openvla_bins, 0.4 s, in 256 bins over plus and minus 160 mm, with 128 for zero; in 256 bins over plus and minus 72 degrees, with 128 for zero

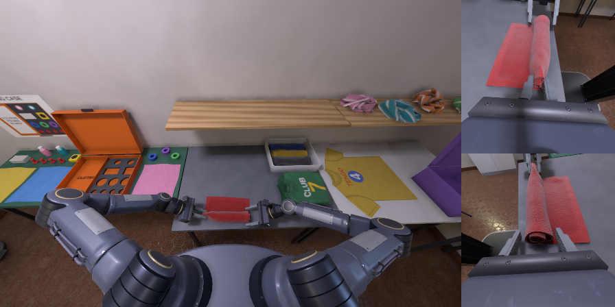R 92 329 800, -80 38 46, 3 -74 67, 71. L -139 318 801, 80 42 43, -3 74 -67, 19. Base. Head 0 48. Camera 842, 0 -67 -74

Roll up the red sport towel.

128 126 126 128 128 128 73 128 128 128 128 128 128 38 128 128 128 128 128
